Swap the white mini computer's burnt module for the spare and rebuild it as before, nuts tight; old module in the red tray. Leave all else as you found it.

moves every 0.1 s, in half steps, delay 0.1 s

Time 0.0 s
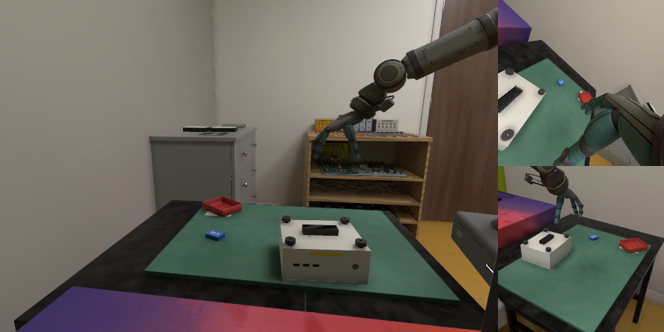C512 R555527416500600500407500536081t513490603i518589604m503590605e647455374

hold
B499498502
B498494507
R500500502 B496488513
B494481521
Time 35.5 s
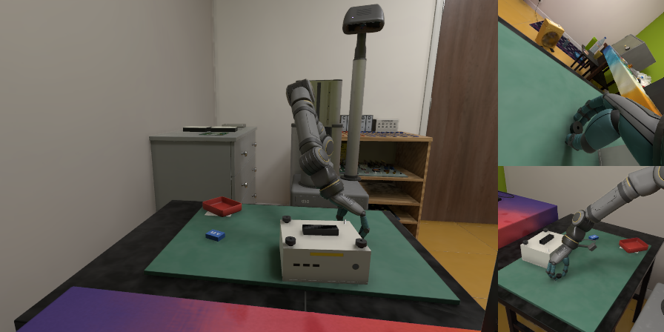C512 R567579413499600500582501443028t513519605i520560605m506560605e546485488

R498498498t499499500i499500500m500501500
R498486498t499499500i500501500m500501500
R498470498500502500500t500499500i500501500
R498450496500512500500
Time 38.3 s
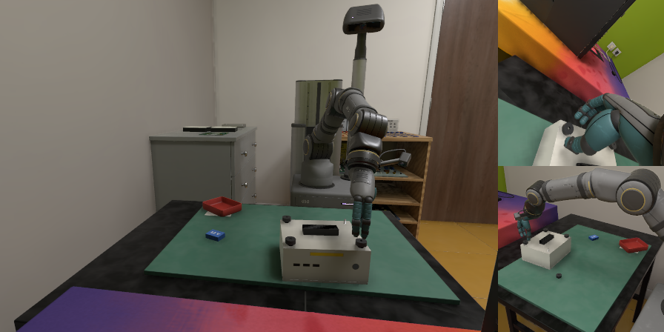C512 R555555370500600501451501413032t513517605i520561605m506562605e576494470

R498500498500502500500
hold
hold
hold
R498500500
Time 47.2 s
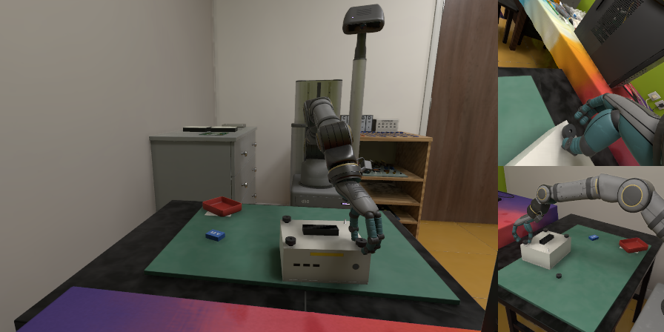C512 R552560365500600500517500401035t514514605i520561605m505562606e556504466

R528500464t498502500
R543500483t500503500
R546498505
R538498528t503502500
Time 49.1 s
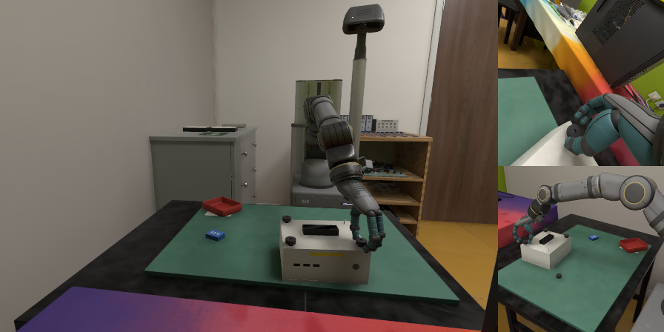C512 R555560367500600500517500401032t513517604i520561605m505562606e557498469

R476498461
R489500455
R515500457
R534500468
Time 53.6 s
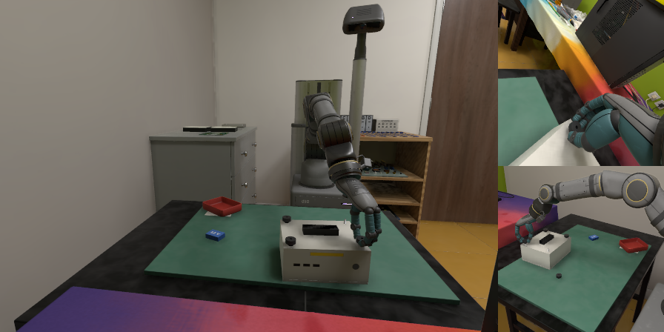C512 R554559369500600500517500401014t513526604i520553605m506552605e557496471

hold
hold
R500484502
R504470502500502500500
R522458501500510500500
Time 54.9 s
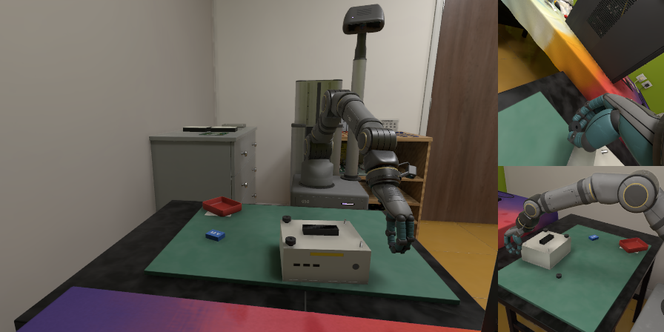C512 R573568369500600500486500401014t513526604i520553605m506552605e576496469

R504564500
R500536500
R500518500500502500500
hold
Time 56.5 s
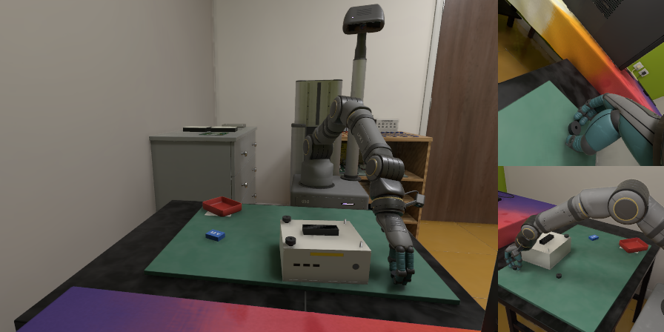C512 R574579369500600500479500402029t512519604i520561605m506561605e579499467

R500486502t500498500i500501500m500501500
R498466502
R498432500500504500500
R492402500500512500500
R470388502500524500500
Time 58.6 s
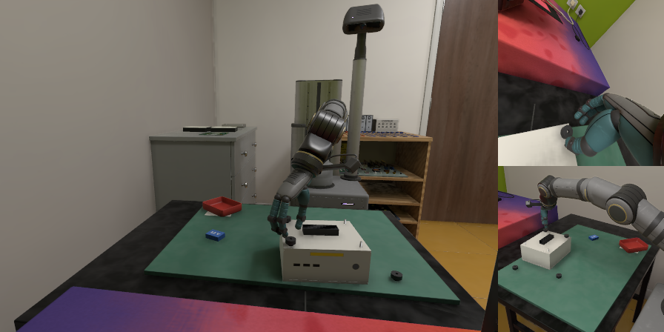C512 R520555372500600500418500442031t512517604i521561605m506561605e565505463

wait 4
R502504500
R504510500
R504520500
R502526500
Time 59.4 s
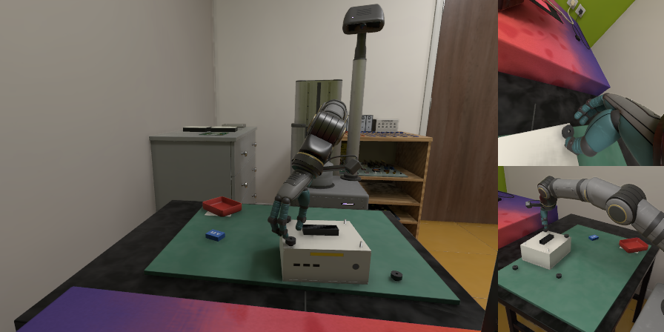C512 R521556372500600500418500442031t512517604i521561605m506561605e566505463

R500528500
R498524500
hold
hold
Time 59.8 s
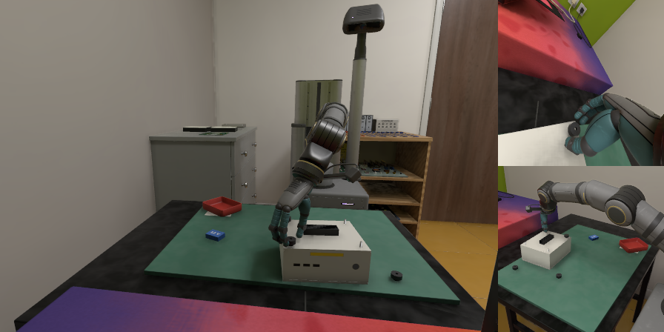C512 R521560371500600500418500442031t512517604i521561605m506561605e566506463

hold
hold
R500502502t500502500i499497500m500497500
Rt500508500i499492500m500491500
Rt501504500i500497500m500498500
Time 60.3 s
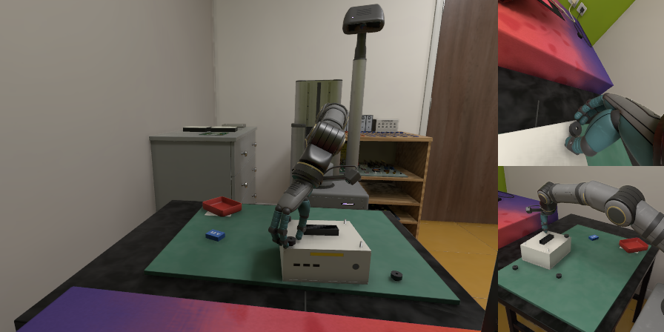C512 R521561372500600500418500442026t512520604i520558605m506558605e566506463

Rt501513498i499494499m499494498
R498500500t500502500i500496500m500496500
Rt500502500i500496500
Ri501500500m500499500
R500500500500496500500t501514496i499495498m499495497
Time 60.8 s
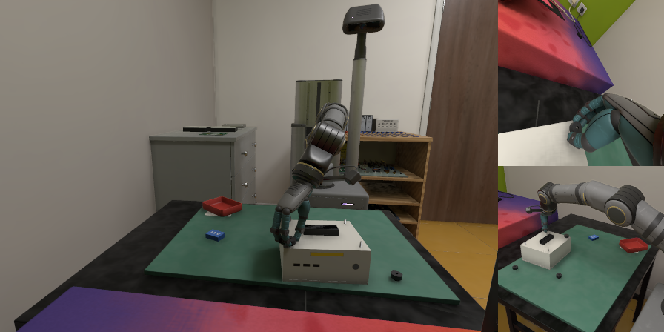C512 R521561372500600500418500442016t513524604i520553605m506554606e566506463

R500500500500476500500t503526489i498489496m499489494
R500500502500452498500t503529486i498486495m499487494
R498500502500426498500m500487494
R498500502500412498500t502528487i498486495m500486494
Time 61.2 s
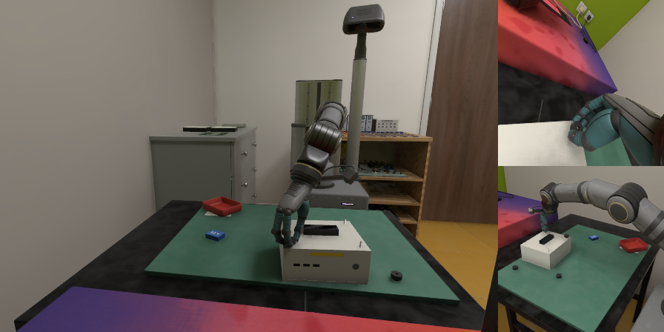C512 R521561372500600500430501428012t514528603i520552605m505553604e564502465

R498498500498408500500
R498498498498414500500m499485493
R500498498498438500500
hold
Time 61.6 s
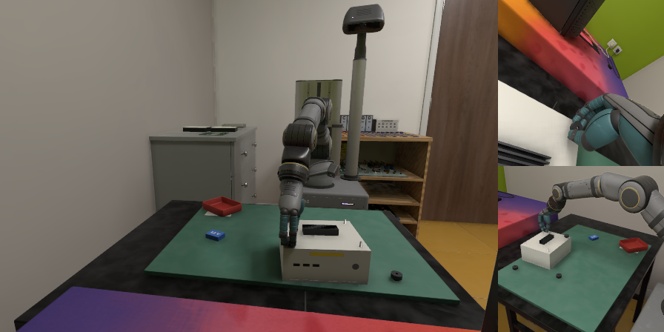C512 R521561372500600500468500405012t514528604i520551605m506553604e553500469

R500498498
hold
hold
hold
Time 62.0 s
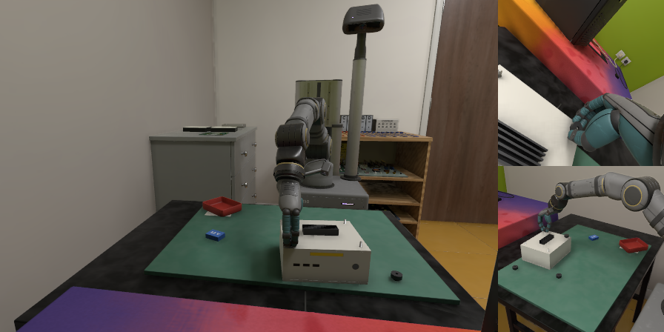C512 R521561372500600500474500403013t514527604i519551605m506553604e552500470

Rt501522490i498490496m499489495
Rt500508498i499497499m500496499
R500496498t500499500i500501500m500501500
Rt500499500i500501500
R500498500t500499500i500502500m500502500
Rt500499500i500502500m500502500
Rt500495500i500506500m500506500
Rt500492499i500507500m500507500
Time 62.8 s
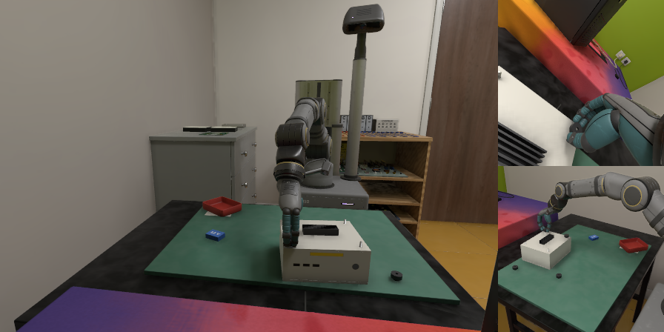C512 R521560372500600500474500403019t513524604i520554605m506555605e552500470

Rt500494500m500505500
Ri500504500
hold
R498500498
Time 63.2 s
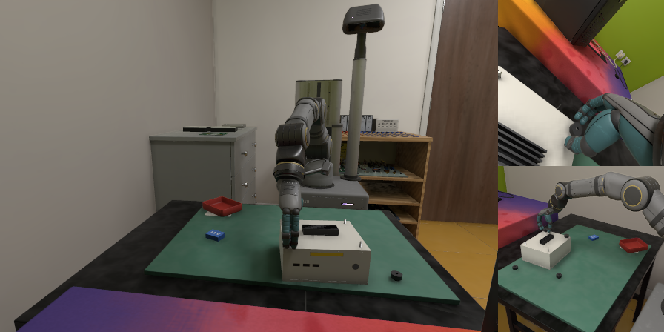C512 R521560372500600500474500403032t513517604i520561605m506561605e552500470

R498500496
R496500492
R483498489498500500500
R469496486494500502500
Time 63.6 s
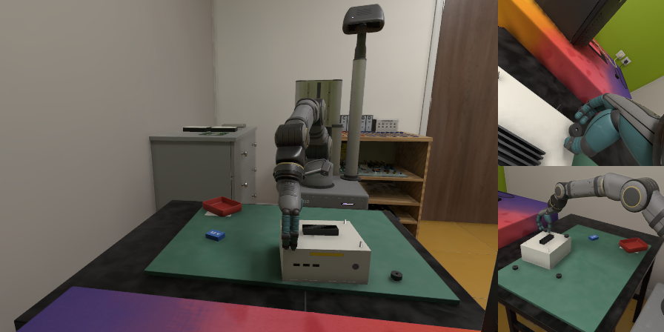C512 R520560371500600500474500403032t513517604i520562605m506561605e551501469

R463496476490500503500
R468494466486500503500
R487494457484500503500
R509496455484500503500t500503500
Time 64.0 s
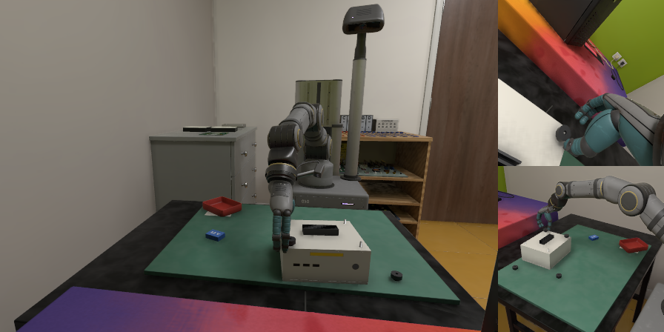C512 R515560366499600494474494404034t512515604i520562605m506561605e549506467

R532498468490500503500t501504500
R545500487498500500500
R545500509508500500500
R534502530514500497500t503499500
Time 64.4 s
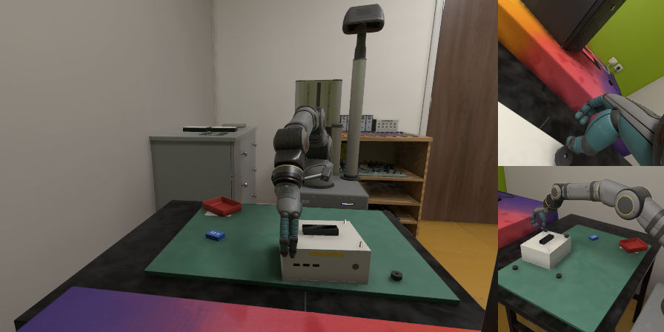C512 R520560363498600491475491404029t512520604i520562605m506561605e551506466

R512504541516500497500
R489502545514500497500t501496501
R468500532508500498500
R455498515502500500500t498497501
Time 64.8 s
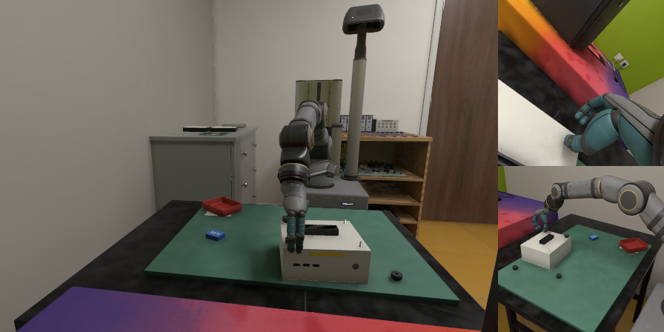C512 R521560369499600498474498403031t516517605i520562605m506561605e552502468

R455498493494500500500t497498500
R462496472486500503500t497500500
R488496459484500503500t497503499
R509494455484500505500
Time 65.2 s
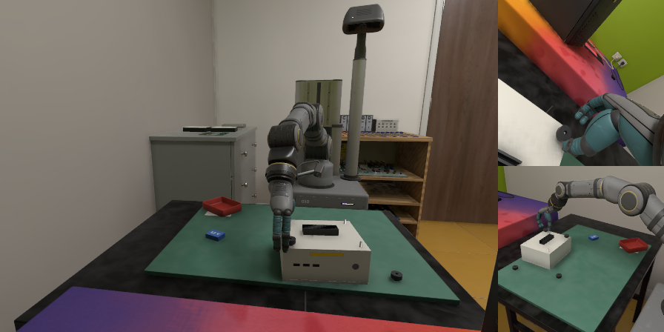C512 R515560366499600494475494403036t512513605i520562605m506561605e549506467

R532496468492500502500t500505499
R545498485498500500500
R545502509506500498500t503502500
R534504530514500497500t504500500
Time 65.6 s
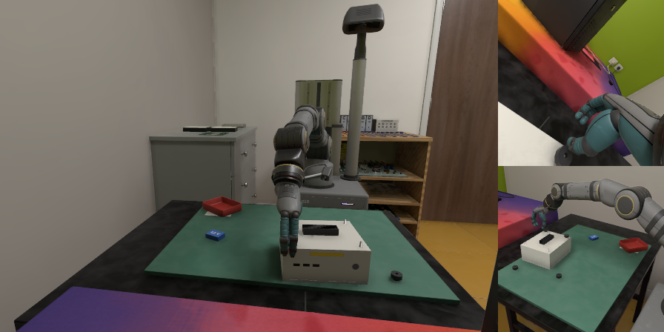C512 R520559362498600491475491404029t510520604i520562605m506561605e551506466

R512504541516500497500t504498501
R489502545514500497500t502496501
R468500532
R453498515502500498500t498496500
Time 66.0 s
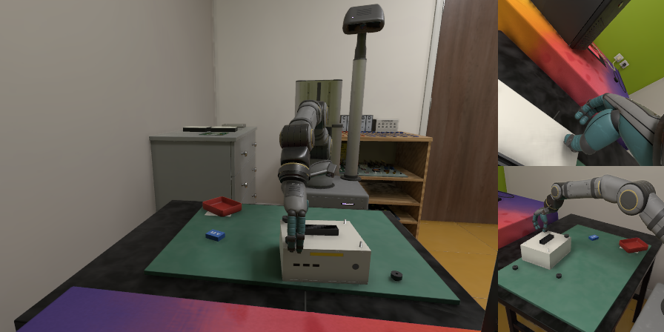C512 R521560369499600498475498403031t516518605i520562605m506561605e552502468

R453498491494500500500t497498500
R462496472486500503500t496500500
R488496459484500505500t497503500
R511494457484500505500
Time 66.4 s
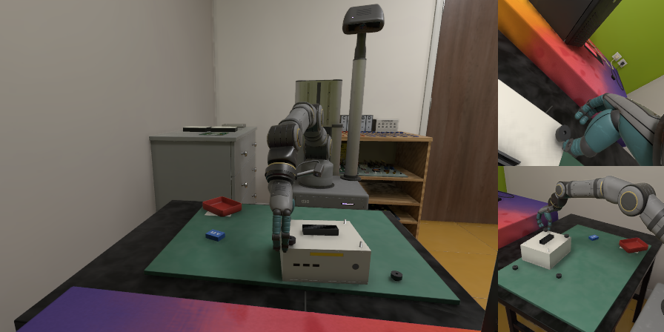C512 R515560366499600494475494403036t511513605i520562605m506561605e549506467

R532496468492500502500t500504499
R545500485500500500500t502503499
R545502509508500498500t503502500
R536504530514500495500t504499501
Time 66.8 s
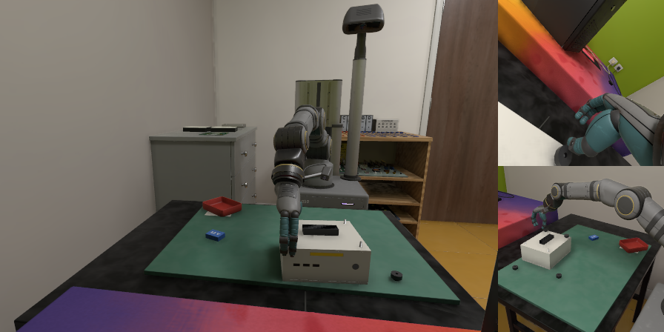C512 R520559362498600492475491404029t511520603i520562605m506561605e551507466

R512504541514500495500
R489502545514500497500t502496501
R478500535510500497500t500496500
Rt499496500
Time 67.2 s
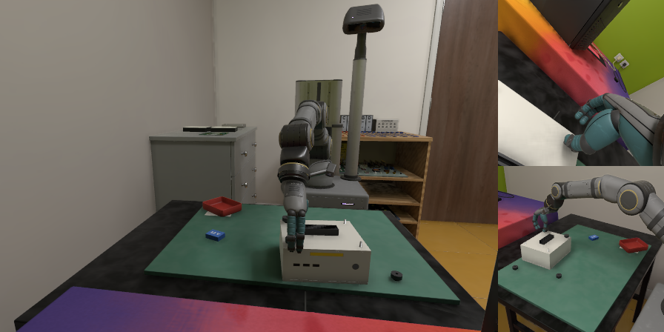C512 R521560369500600499475499403031t516518605i520562605m506561605e552502468

Rt497498500
hold
Rt498501500
hold
Rt500501500
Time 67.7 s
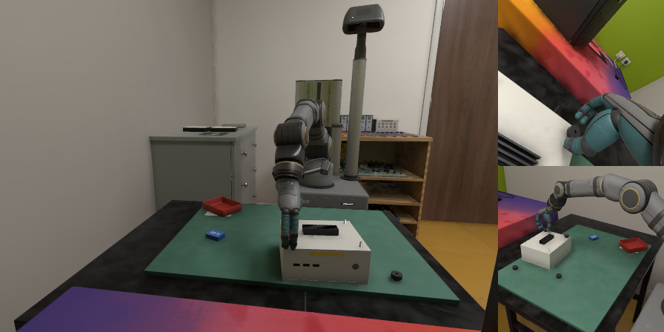C512 R520560370500600500475500403032t513517605i520562605m506561605e551502469

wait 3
R482500497496500500500
R467498492494500502500
R463496478488500503500
R474494463484500505500
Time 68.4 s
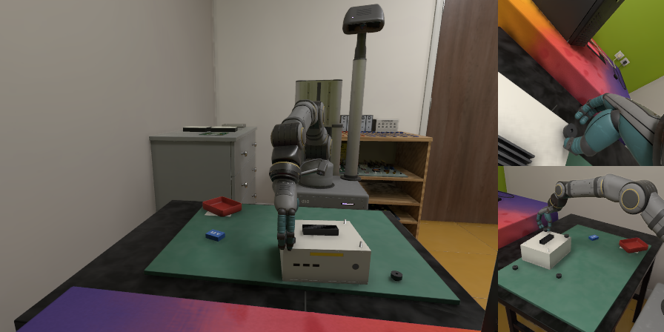C512 R516560369499600498475497403034t513515605i520562605m506561605e550504468

R497496456484500503500t500502500
R518496459486500503500t500503500
R537498474494500502500t501503500
R546500493502500500500
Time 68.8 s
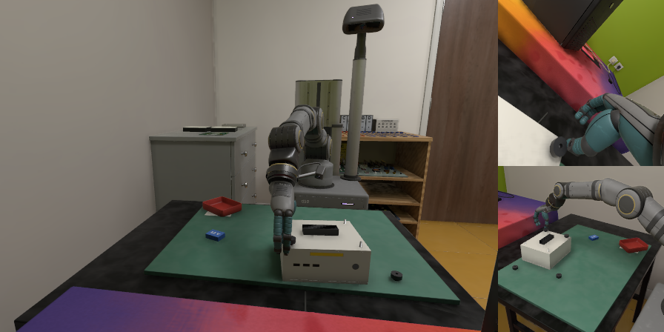C512 R517559363498600490475490404031t510518604i520562605m506561605e550508466

R543502515510500497500t503500500
R528504534514500495500t503498500
R505504544516500497500t503497500
R481502543512500497500t501496500
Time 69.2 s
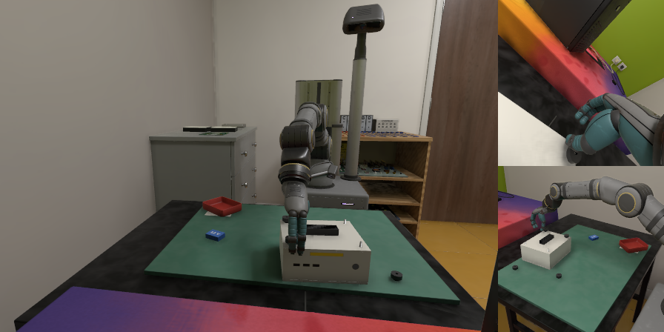C512 R523560366499600496475496403029t515520604i520562605m506561605e552503467

R462500528t500496500
R454496507498500500500t498497500
R457496485490500503500t497499500
R472494466486500503500t496501500
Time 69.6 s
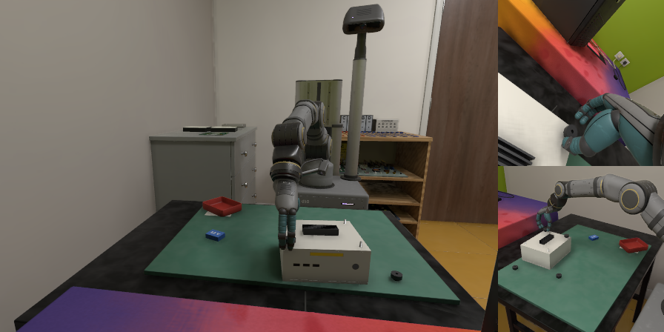C512 R517559369499600497475497403036t515513604i520562605m506561605e550504468

R496496458484500503500t497503500
R518496459486500503500t499504500
R537498474494500502500t501504500
R546500493502500500500t502503500
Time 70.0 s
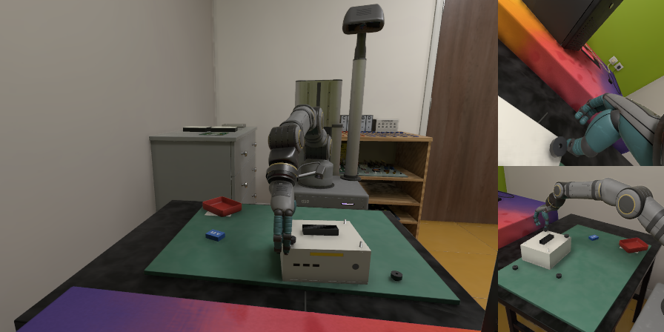C512 R517559363498600490475490404031t510518604i520562605m506561605e550507466

R541502516510500497500
R526504533514502497500t502498501
R502502542514500497500
R484502541512500497500t500497501
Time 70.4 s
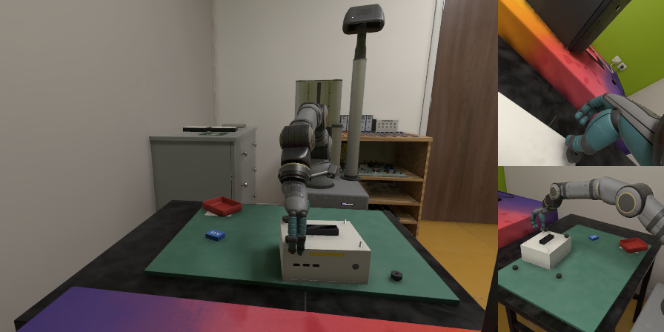C512 R522560366499600496475496403030t514519605i520562605m506561605e553504467

R480500531508500498500t499498500
hold
R492500506t498500499
hold
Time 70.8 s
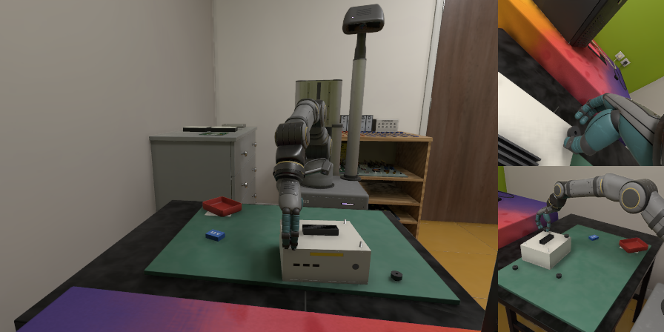C512 R520560370500600499475499403032t513517605i520562605m506561605e551502469

hold
hold
R502500508t500503500i500499500m500498500
R505502514t500508500i500493500m500492500
Rt500503500i500497500m500498500
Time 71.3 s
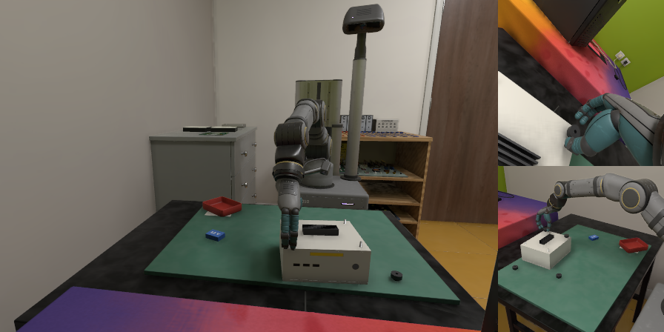C512 R520560371500600499475499403027t513519604i520560605m506559605e552501469

R503500510t500505499m500499500
Rt500501500i500500501m500499500
Rt500503500i500497500m500496500
Ri500496500
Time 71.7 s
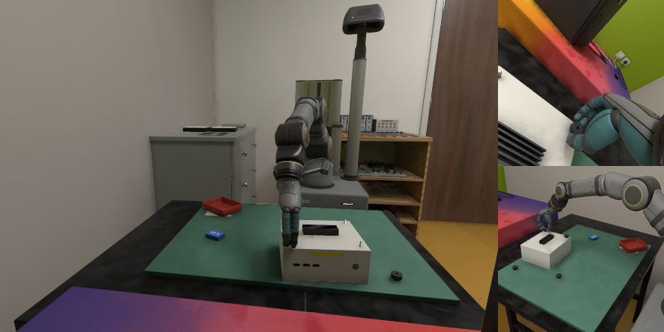C512 R521560372500600499475499403021t513523604i520557605m506556605e552499470

Rt500503500i500495500m500496500
Rt500501500i501500500m499500500
Rt500504499i500499499m499498499
Rt501508498i499498499m500496498
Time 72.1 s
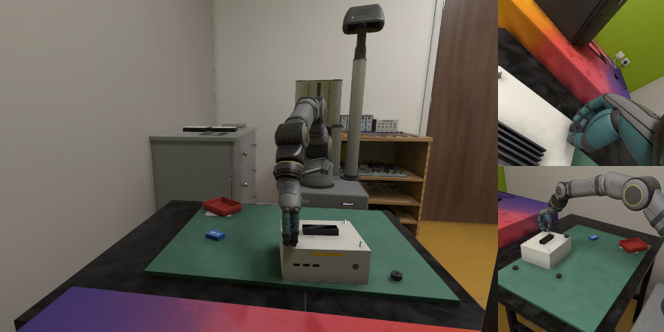C512 R521560372500600499475499403017t513525604i520554605m505554605e552499470

R498498500i499497499
R498494500t500508498i500496500m500495499
R498492500i500496499
R500490500t499504499i500498500m500496499
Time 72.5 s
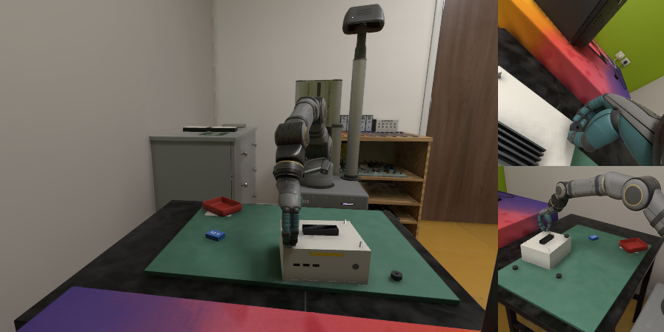C512 R520560372500600499475499403014t513526604i520553605m505554605e552499470

hold
hold
Rt500506498i500498499m500495498
hold
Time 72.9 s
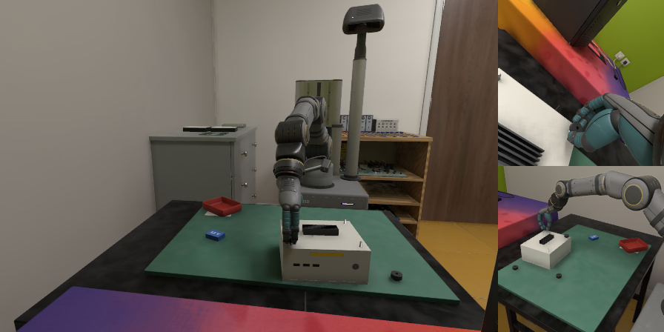C512 R521559372500600499475499403015t513526604i520552605m506554605e552499470

hold
R498486500
R494474502
R479464513500496500500
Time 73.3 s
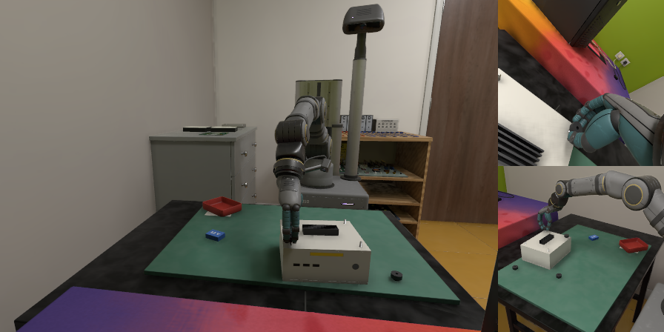C512 R520557372500600499475499403014t513526604i520552604m506553605e552499471

R459468524500492500500
R438496538500486500500
R427532544500484500500
R432574542502482500500
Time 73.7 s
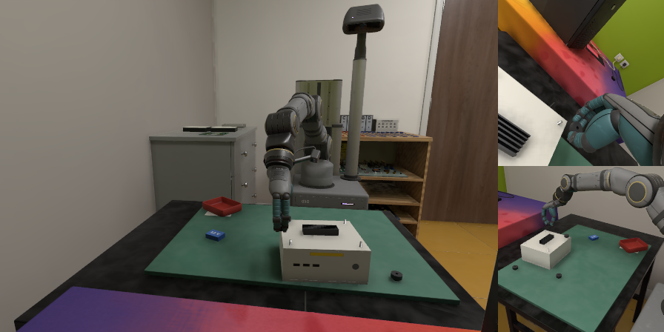C512 R513555376500600499480499402014t513526604i520552604m506553605e547498473

R446604533500480498500
R467612522500482498500
R481606513500484500500
R490582507
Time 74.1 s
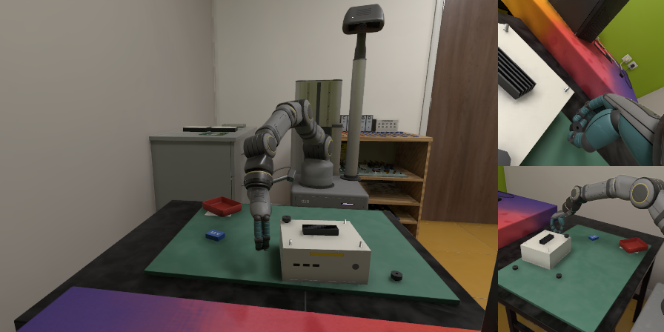C512 R506571380500600500490500401014t513526604i520552604m506553605e540503474

R496558502
R500532500
R500516500
hold
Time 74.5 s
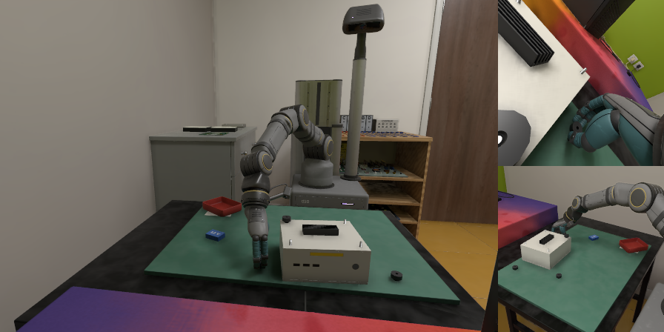C512 R506578381500600500492500400014t513526604i520552604m506553605e538506473

hold
hold
hold
Rt500503500i500499500m500498500
R500500500t499500500i500499500m500499500
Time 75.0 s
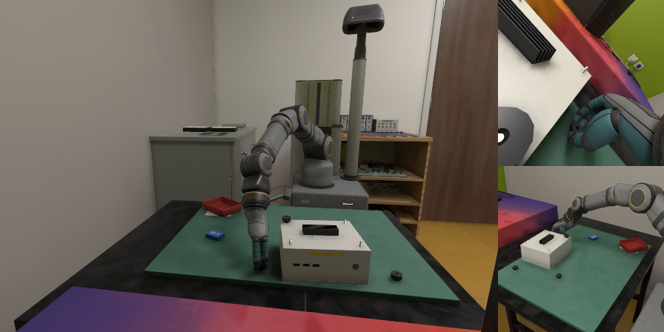C512 R506579381500600500492500400015t513526604i520552605m506554605e538506473

Rt500499500i500501500m500501500
Rt500499500i500502500m500502500
Rt500498500i500503500m500503500
Rt500497500i500504500m500503500
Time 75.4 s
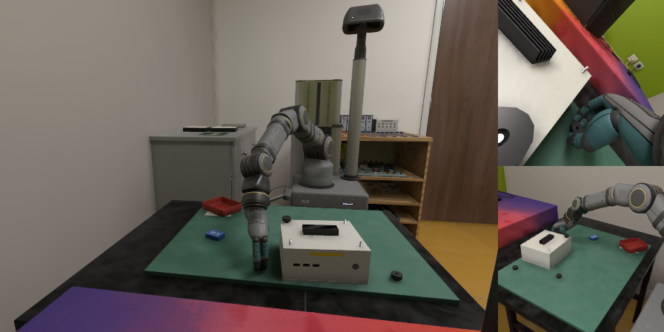C512 R506579381500600500492500400019t513524604i520554605m506556605e538506473

Rt500495500i500505500m500505500
Ri500505501
Rt500497500
R500498500t500497500i500503500m499502499
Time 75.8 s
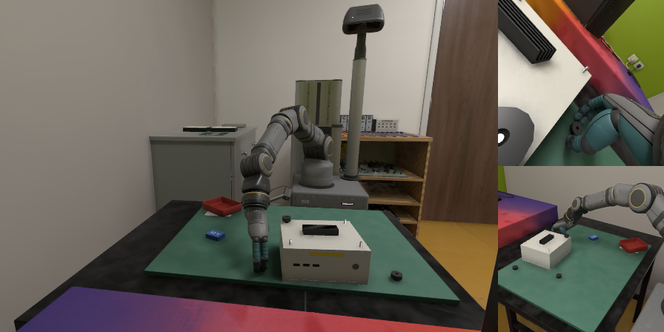C512 R506579381500600500492500400029t512519604i520560606m506560605e538506473

R500486500m499501500
R500470500500502500500
R500450502500514500500
R502434504500528500500
R506426506500540500500
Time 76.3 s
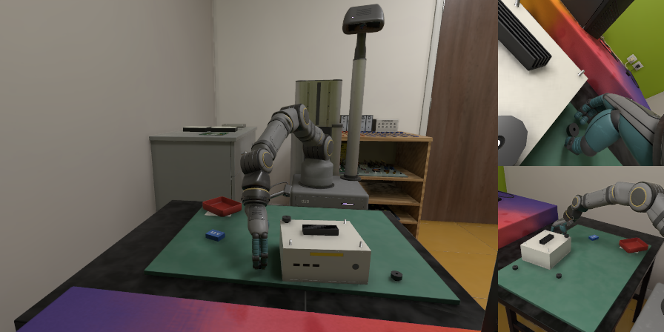C512 R506575381500600500489500401032t512517604i520562605m505561605e540503474

R509424510500548500500
R513426513500550500500
R517430519500552500500
R524434525500552500500
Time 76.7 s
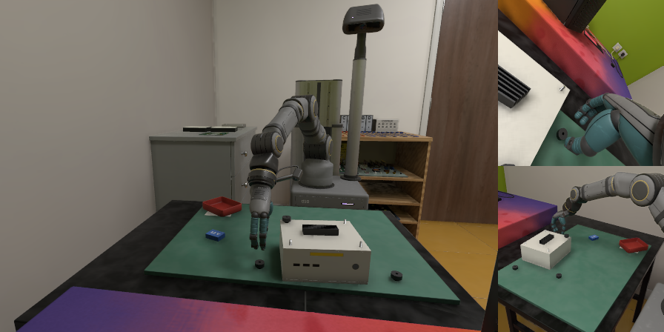C512 R507563382500600500465500406032t512517604i520562605m505561605e549495475

R528440532500552500500
R534448538500552500500
R539456544500554500500
R543466548500554500500
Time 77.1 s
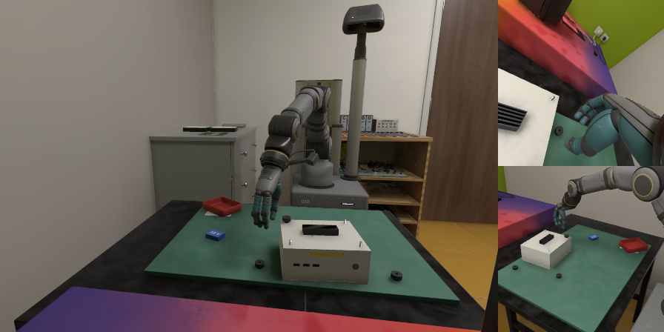C512 R512554387500600500441500419032t512517604i520562605m505561605e561487478

R545476551500554500500
R547488553500552500500
R545502549500550500500
R534516540502542500500
